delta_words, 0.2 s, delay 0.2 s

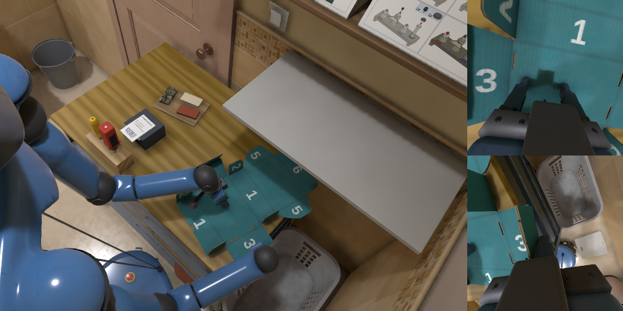R 171 1222 351, 6 95 30, 52 22 -83, 0. L 30 1223 572, 24 96 15, 53 0 -85, 66. Base. Camera 1241, 6 85 53, 100 -7 0

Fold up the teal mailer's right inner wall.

R left 3 up 8 away 9 tipnear 1 open 1 L left 1 down 12 tipaway 0 open 1 B500500500
